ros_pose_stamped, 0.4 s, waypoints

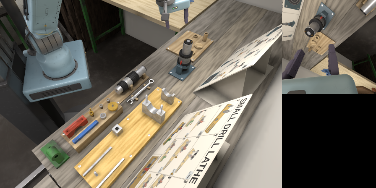R 544 -153 257, 21 -5 -98, -96 20 -22, 60. Base. Camera 254 -739 636, 17 60 -78, 95 -30 -2
pose: {position: {x: 0.5441, y: -0.1533, z: 0.2565}, orientation: {x: -0.626, y: 0.772, z: -0.087, w: 0.065}}
gripper: {position: 0.0604}
base: {forward: 0.0000, left: 0.0000, turn_left: 0.000}

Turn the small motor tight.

finished: true
